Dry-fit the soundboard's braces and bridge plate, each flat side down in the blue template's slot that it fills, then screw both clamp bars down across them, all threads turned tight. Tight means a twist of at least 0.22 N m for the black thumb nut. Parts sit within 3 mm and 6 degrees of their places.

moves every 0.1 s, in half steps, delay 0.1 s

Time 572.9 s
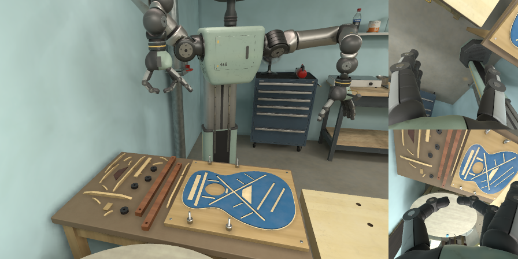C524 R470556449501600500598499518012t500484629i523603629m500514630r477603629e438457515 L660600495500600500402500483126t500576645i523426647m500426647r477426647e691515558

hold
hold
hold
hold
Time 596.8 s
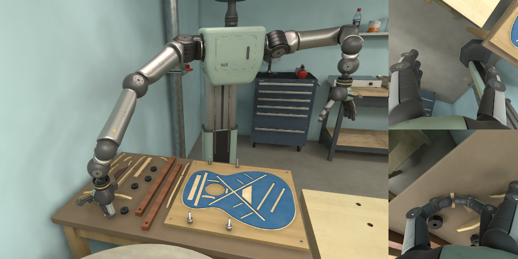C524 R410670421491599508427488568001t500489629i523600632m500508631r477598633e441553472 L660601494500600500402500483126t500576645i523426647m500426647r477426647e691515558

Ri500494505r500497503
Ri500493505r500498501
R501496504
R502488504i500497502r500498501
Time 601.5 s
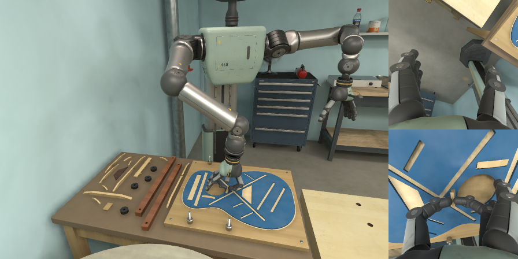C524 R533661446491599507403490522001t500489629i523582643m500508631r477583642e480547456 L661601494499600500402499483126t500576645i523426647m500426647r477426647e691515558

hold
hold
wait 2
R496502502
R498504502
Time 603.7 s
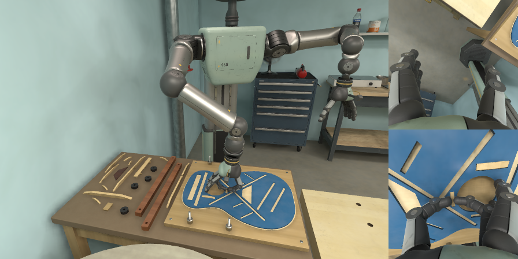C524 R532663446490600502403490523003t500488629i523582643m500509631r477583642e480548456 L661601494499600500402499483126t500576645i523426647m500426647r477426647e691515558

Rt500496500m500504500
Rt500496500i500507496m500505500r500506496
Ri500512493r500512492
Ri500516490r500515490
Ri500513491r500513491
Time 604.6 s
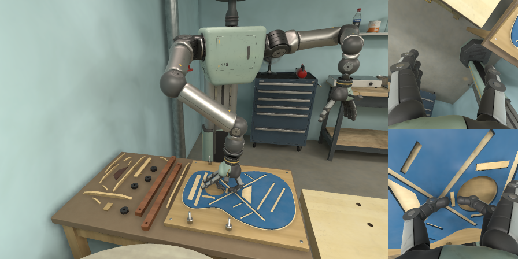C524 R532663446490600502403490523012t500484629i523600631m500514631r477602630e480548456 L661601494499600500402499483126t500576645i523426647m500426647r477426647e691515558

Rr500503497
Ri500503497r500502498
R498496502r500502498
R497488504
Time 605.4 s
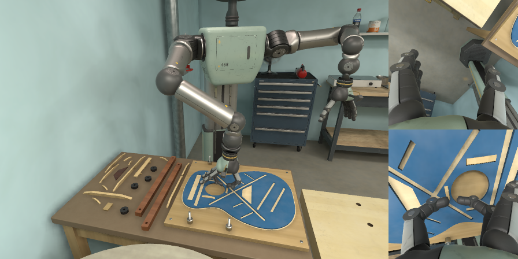C524 R529658449490600502405490529012t500484629i523600632m500514631r477601631e476546456 L661601494499600500402499483126t500576645i523426647m500426647r477426647e691515558

R430490567500548498500
R425498574500554500500
R429500574500554500500
R429500573500554500500
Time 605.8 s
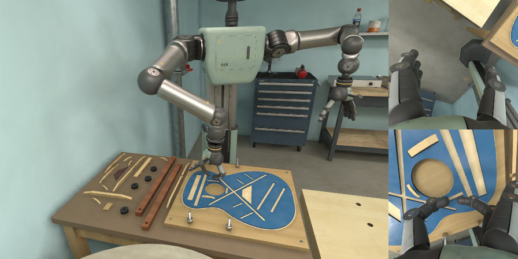C524 R513656465493600505424491564012t500484629i523600632m500514631r477601631e454547463 L661601494499600500402499483126t500576645i523426647m500426647r477426647e691515558

R428500572500554500500
R426500572500554498500
R425500574500554498500e414490557
R425500574500554500500
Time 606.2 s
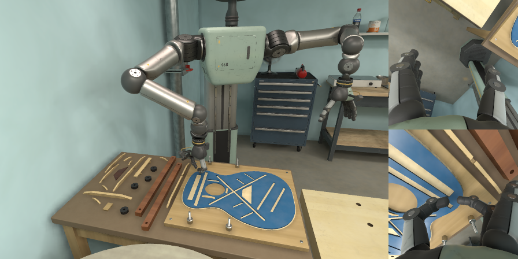C524 R499656479496600507451492587012t500484629i523600632m500514631r477601631e440548471 L661601494499600500402499483126t500576645i523426647m500426647r477426647e691515558

R425500574500554500500
R427500574500554500500
R424500570500554500500
R415500563498556500500
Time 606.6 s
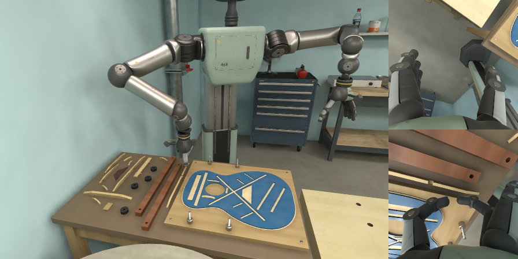C524 R483656494499600508490492599012t500484629i523600632m500514631r477601631e423545487 L661601494499600500402499483126t500576645i523426647m500426647r477426647e691515558

R410500552498556498500
R410504552498554498500
R416510555498548500500
R429516557500542500500
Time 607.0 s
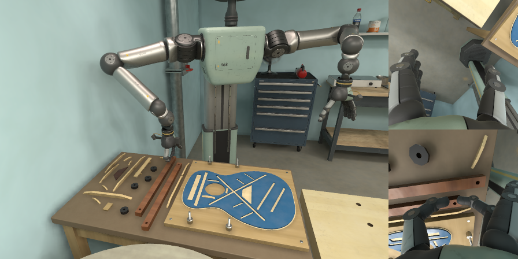C524 R464657506502600507531493595012t500484629i523600632m500514631r477601631e407536510 L660601494499600500402499483126t500576645i523426647m500426647r477426647e691515558

R445520559500538500500
R469520556498532500500
R489518554498524500500
R497512543500516500500
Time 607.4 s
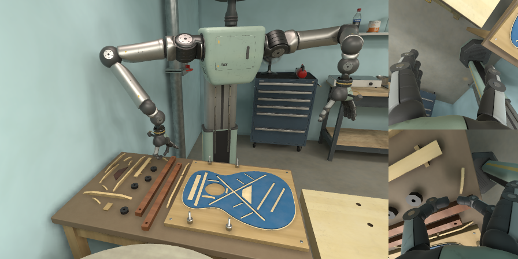C524 R455661518504600506556493583012t500484629i523600632m500514631r477601631e403530523 L660601494500600500402499483126t500576645i523426647m500426647r477426647e691515557

R498508532500512498500
R498504518
hold
hold
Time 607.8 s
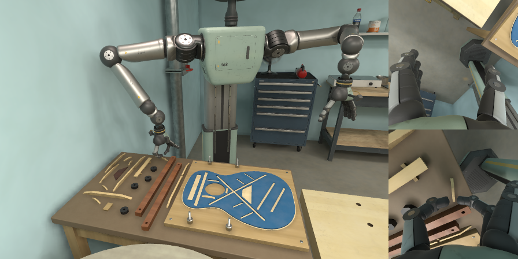C524 R454663523505600506561493579012t500484629i523600632m500514631r477601631e403530524 L660601494500600500402499483126t500576645i523426647m500426647r477426647e691515557

hold
hold
R502500502
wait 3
R500506502
R500514502
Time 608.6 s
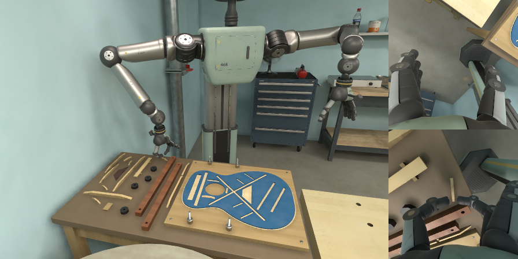C524 R455663523505600506561493579012t500484629i523600632m500514631r477601631e403530524 L660601494500600500402499483126t500576645i523426647m500426647r477426647e691515558

R500518500500502500500
R500518500
R502516502
R500512502
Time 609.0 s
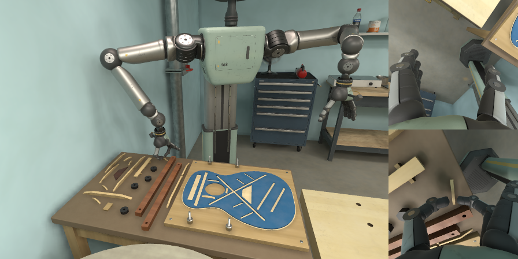C524 R455666523505600506562493578012t500484629i523600632m500514631r477601631e404533521 L660601494500600500402499483126t500576645i523426647m500426647r477426647e691515558

hold
hold
hold
Rt500504500i500503497m500496500r500502498
Rt500505500m500494500
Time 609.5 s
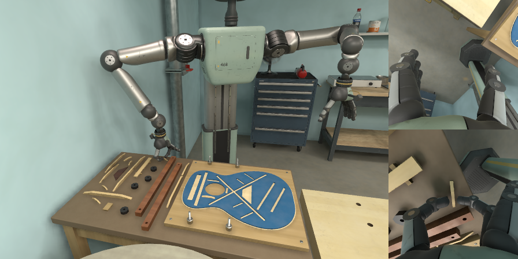C524 R455668523505600506562493578012t500484629i523600632m500514631r477600631e404534520 L660601494500600500402499483126t500576645i523426647m500426647r477426647e691515558

Rt500505500
Rt500505500m500494500
Rt500504500i500503497m500494500
Rt500504500
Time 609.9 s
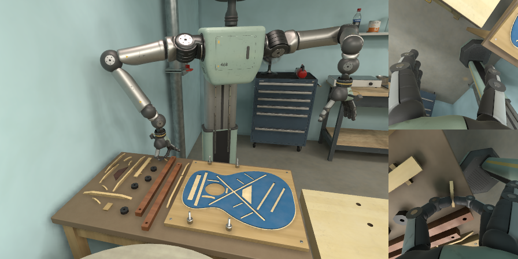C524 R455668523505600506562493578001t500489629i523599632m500508632r477600632e404534520 L660601494500600500402499483126t500576645i523426647m500426647r477426647e691515558

Rt500500499m500497498
Rt500502497i500501499m500494495r500500499
Ri500498502r500497503
Rt500504497i500496503m500494496r500495504
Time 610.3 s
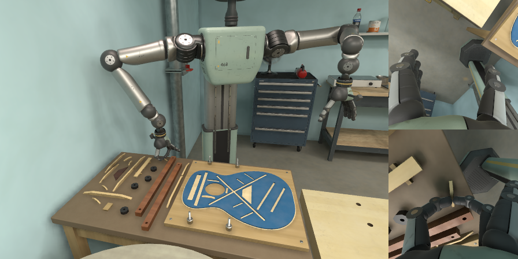C524 R455668523505600506562493578000t500489629i523598633m500506631r477598634e404534520 L660601494499600500402499483126t500576645i523426647m500426647r477426647e691515558

Ri500495504m500494497r500496503
R500492498t500504498r500496503
R499478492i500495503r500496503
R501466474500506500500i500497502r500496503
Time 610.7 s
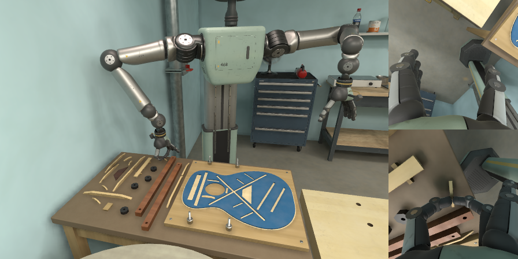C524 R455667522505600506562493578000t500489629i523594637m500506631r477593637e404534520 L660601494500600500402500483126t500576645i523426647m500426647r477426647e691515558

R504460451500516500500
R524466434500526500500i500496502r500499500
R551480427500534502500
R574492428500538502500
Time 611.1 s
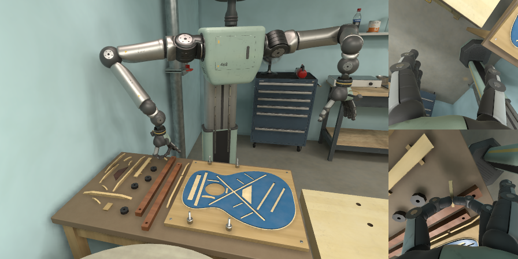C524 R460659509505600505575493566000t500489629i523588640m500506631r477590639e404532519 L660600494500600500402500483126t500576645i523426647m500426647r477426647e691515557

R582498433500542500500i500496502r500496502
R581500437500544500500i500495502r500494504
R578498432500544500500
R572498428500544500500r500495503e550532417
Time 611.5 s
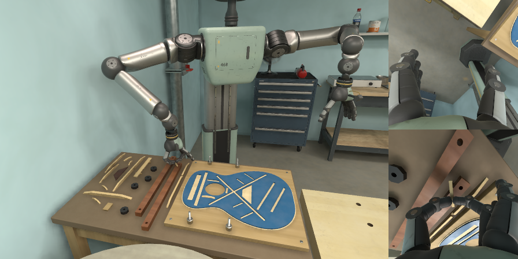C524 R476659496506600503590493543000t500489629i523584642m500506631r477586641e410540506 L661601494500600500402500483126t500576645i523426647m500426647r477426647e691515557

R569500423498544500500r500498501
R566500419498544502500
R566500419500544500500
R568498419500544500500
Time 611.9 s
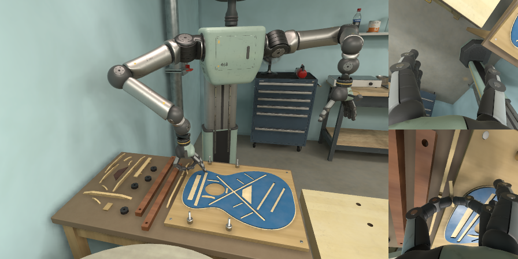C524 R491659479507600501599493512000t500489629i523582643m500506631r477583643e421547490 L661601494500600500402500483126t500576645i523426647m500426647r477426647e691515558

R569498421500544500500
R565498423500544500500
R566498419498544500500e568514447
R566498419498544500500e572514451
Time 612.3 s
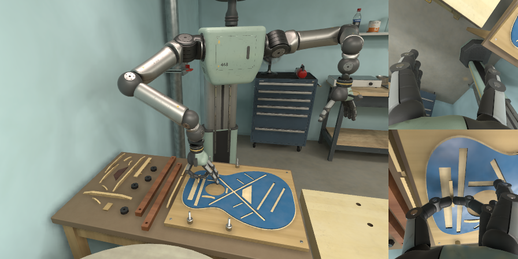C524 R505659462507600499598493480000t500489629i523582643m500506631r477584643e434552477 L661601494499600500402499483126t500576645i523426647m500426647r477426647e691515558

R566498419498544500500e575512454
R565500421500542498500
R565498421498542498500
R567498421498544500500
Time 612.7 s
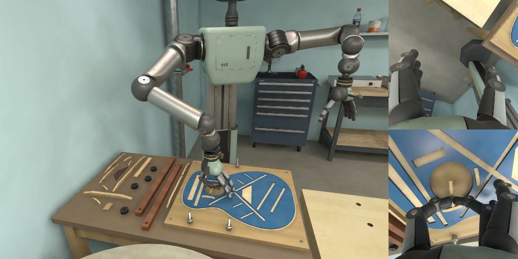C524 R520659444506600497586493449000t500489629i523582643m500506631r477584643e450555468 L661601494499600500402499483126t500576645i523426647m500426647r477426647e691515558

R565498423498544500500
R563498424498542500500
R558498430498538500500
R553498437498534498500
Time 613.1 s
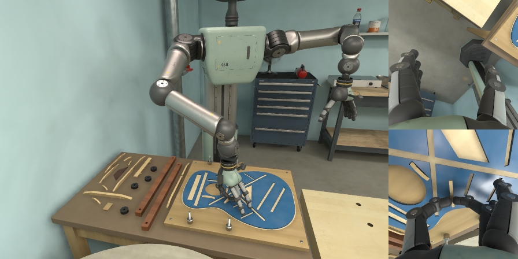C524 R534659427504600495566494425000t500489629i523582643m500506631r477584643e468558462 L661601494499600500402499483126t500576645i523426647m500426647r477426647e691515558

R544498448498528498500
R531496460498520500500
R525496471498514500500
R514498482500508500500
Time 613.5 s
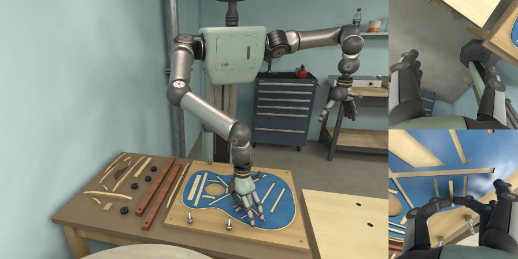C524 R544659416503600494550493414000t500489629i523582643m500506631r477584643e484559460 L661601494499600500402499483126t500576645i523426647m500426647r477426647e691515558

R503498494
R498498500498502498500
hold
R496498502
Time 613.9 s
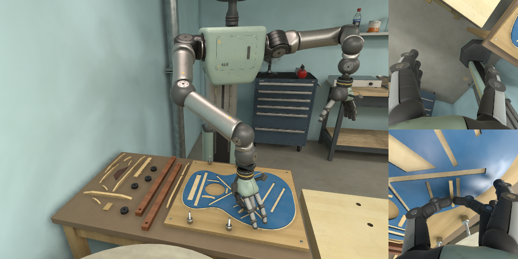C524 R545659414504600494547493412000t500489629i523582643m500506631r477584643e488559460 L661601494499600500402499483126t500576645i523426647m500426647r477426647e691515558

R500498498500498502500
R503500494501500504500
R505502491
R505504489500500502500
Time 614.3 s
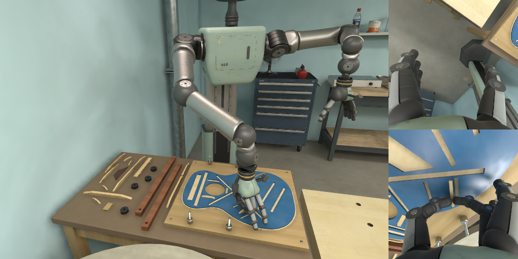C524 R546660412502600494548494412000t500489629i523582643m500506631r477584643e491558459 L661601494499600500402499483126t500576645i523426647m500426647r477426647e691515558

R503504492
R499506494498500502500
R498506498
hold
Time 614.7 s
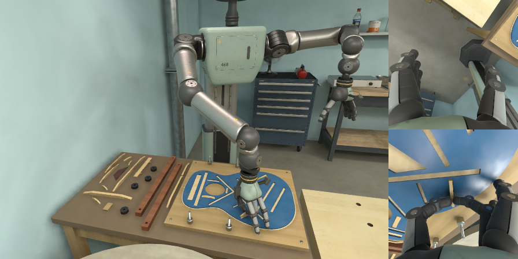C524 R547661410501600494548494412000t500489629i523582643m500506631r477584643e495558460 L661601494499600500402499483126t500576645i523426647m500426647r477426647e691515558

hold
Rt500505497m500495498r500499500
hold
hold
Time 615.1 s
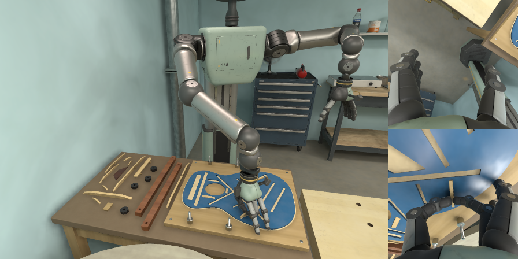C524 R547662410501600494548494412000t500489629i523582643m500507631r477583643e496558460 L661601494499600500402499483126t500576645i523426647m500426647r477426647e691515558

R496498502
R495498505
hold
hold
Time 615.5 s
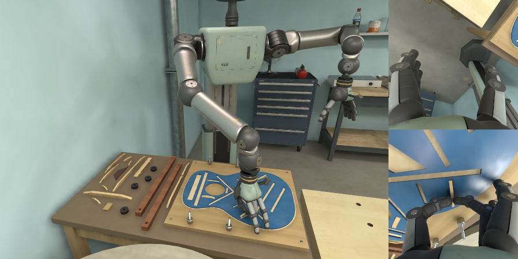C524 R546662411501600494548494412000t500489629i523582643m500507631r477582643e495559460 L661601494499600500402499483126t500576645i523426647m500426647r477426647e691515558

hold
R498500502
R498502502
R498502502500500502500
R498500502499500504500
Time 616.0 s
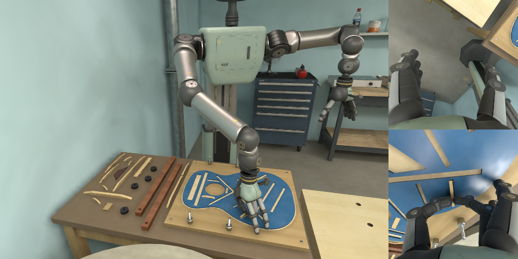C524 R546662411500600494548494412000t500489629i523582643m500507632r477583643e495559460 L661601494499600500402499483126t500576645i523426647m500426647r477426647e691515558

hold
R499500504500498500500
R498502502503500494500
R498504502505500491500
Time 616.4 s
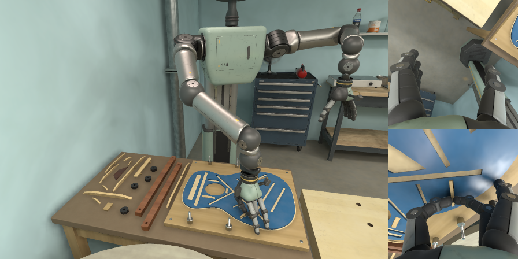C524 R547662411500600493548494413000t500489629i523582642m500507632r477583643e496559460 L661601494499600500402499483126t500576645i523426647m500426647r477426647e691515558

R496504502503500494500
Rt500503499m500493496
hold
R497500504502500500500
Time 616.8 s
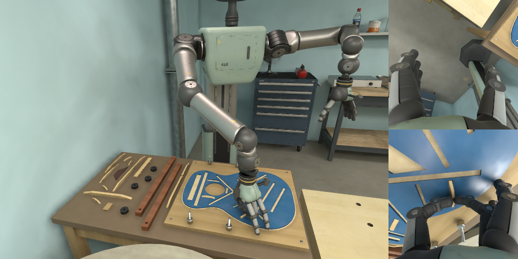C524 R547662411504600495548494412000t500490628i523582642m500508632r477583643e495559460 L661601494499600500402499483126t500576645i523426647m500426647r477426647e691515558

hold
hold
Rt500502499m500494496
Rt500501500m500498499
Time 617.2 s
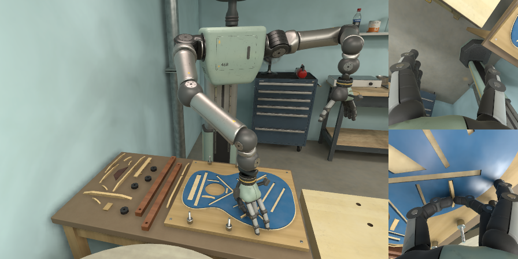C524 R547662411504600496548494412000t500490628i523582642m500508632r477583643e495559460 L661601494499600500402499483126t500576645i523426647m500426647r477426647e691515558

Rt500499500m500501500
hold
Rt500498500m500501500
Rt500498500m500501500
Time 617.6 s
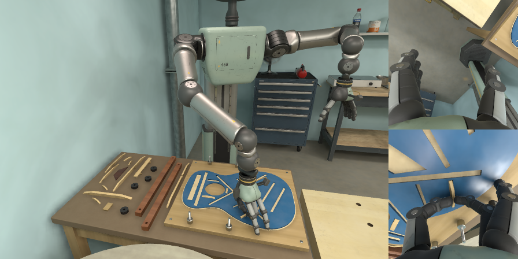C524 R547662411504600496548494412002t500489628i523583642m500509632r477583643e495559460 L661601494499600500402499483126t500576645i523426647m500426647r477426647e691515558

Rt500496500m500503500
Rt500494500i500506497m500508499r500507496
Rt500496501i500508496m500506499r500512493
Ri500515491m500503499r500513491
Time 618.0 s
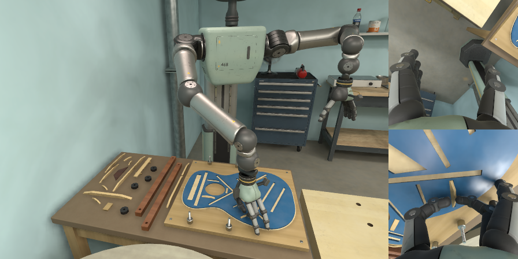C524 R546663411504600496548494412010t500486628i523585641m500513632r477585641e495559460 L661601494499600500402499483126t500576645i523426647m500426647r477426647e691515558

Ri500514490r500512492
R498498502i500511491r500509493
Rr500507495
Ri500504497
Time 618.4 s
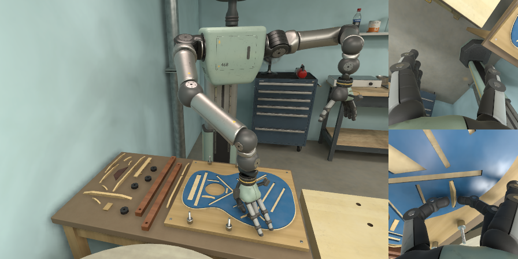C524 R547663411504600496548495412013t500484629i523600631m500515631r477600632e495559460 L661601494499600500402499483126t500576645i523426647m500426647r477426647e691515558

Ri500502499r500504497
Rt500499500m500501500r500502498
R496492502500496500500
R497486504500490500500
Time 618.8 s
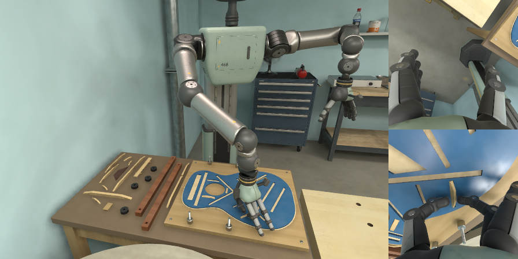C524 R547662411504600496549495413014t500484629i523603629m500515631r477602630e495559460 L661601494499600500402499483126t500576645i523426647m500426647r477426647e691515558

R497486504500476500500e501484494
R499492504500458500500e507482493
R498496502500442500500m500500499
R498496502500432498500
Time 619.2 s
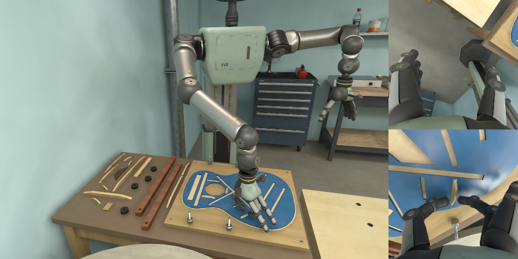C524 R547661411504600497572495431015t500483629i523602629m500516631r477602629e494556459 L661601494499600500402499483126t500576645i523426647m500426647r477426647e691515558

R498496500500428498500
R496494501498428500500
R496496502498430500500
R498496502500428500500
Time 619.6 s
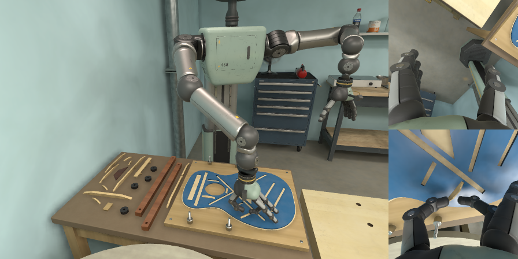C524 R546660411506600499596494471014t500483629i523602629m500516630r477602629e495553458 L661601494499600500402499483126t500576645i523426647m500426647r477426647e691515558

R498496502500428500500
R498494502500426500500
R498494500500428498500
R498496502500430498500e524482497
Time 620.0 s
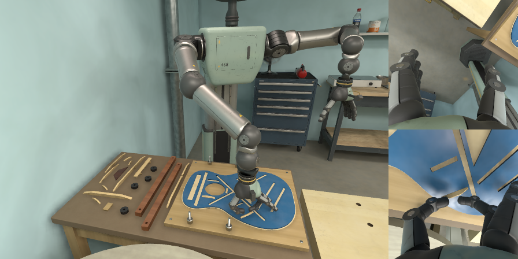C524 R547660411506600502595493531014t500483629i523602629m500516630r477602629e498549457 L661601494499600500402499483126t500576645i523426647m500426647r477426647e691515558

R496496502500426500500
R498494502500428500500
R500494502500430500500
R498496502500428500500
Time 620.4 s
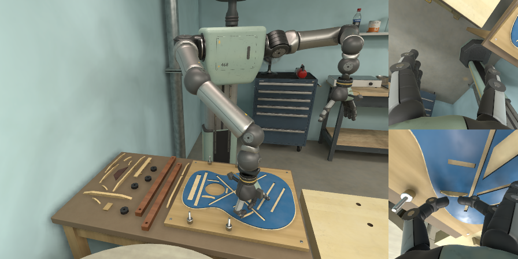C524 R547659411505600505570493572014t500483629i523602629m500516630r477602629e502546456 L661601494499600500402499483126t500576645i523426647m500426647r477426647e691515558

R499496504500428500500
R499496504500428500500e525506507
R499498504500426500500
R497500506500430500500e521510507
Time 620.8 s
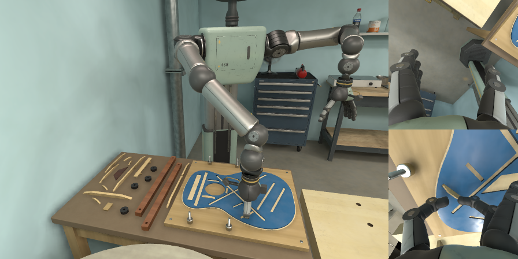C524 R547659412501600507516493599014t500483629i523602629m500516630r477602629e507545457 L661601494499600500402499483126t500576645i523426647m500426647r477426647e691515558

R499496506500432500500
R499498506500438500500e517512508
R499498504500446500500
R497500506500456500500
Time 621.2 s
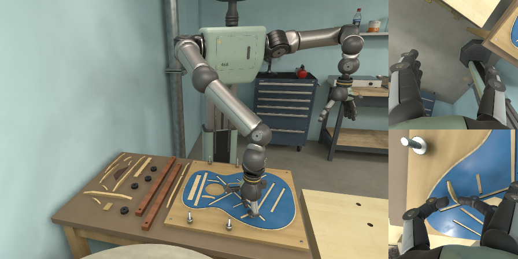C524 R547659412498600507474493596014t500483629i523602629m500516630r477602629e509545458 L661601494499600500402499483126t500576645i523426647m500426647r477426647e691515558

R498496502500466500500e513504506
R498498502500476500500
R497500504500488500500
hold
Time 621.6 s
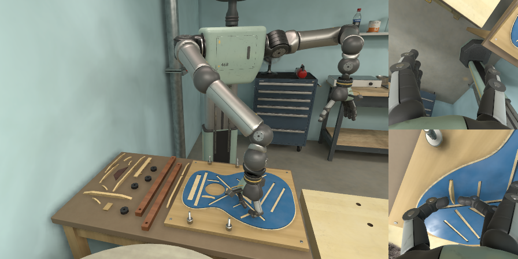C524 R547659412497600506452493588014t500483629i523602629m500516630r477602629e510546458 L661601494499600500402499483126t500576645i523426647m500426647r477426647e691515558

hold
hold
R496504502
R496510502
R499512504
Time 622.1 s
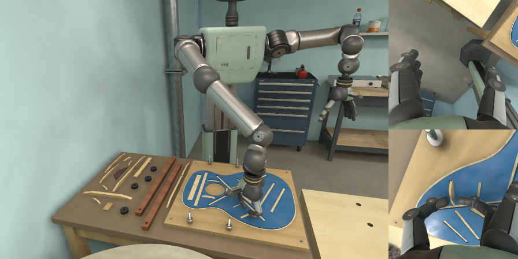C524 R547660412497600506452493588014t500483629i523602629m500516630r477602629e510546458 L661601494499600500402499483126t500576645i523426647m500426647r477426647e691515558

R499512504
R499512504
R497510504
hold
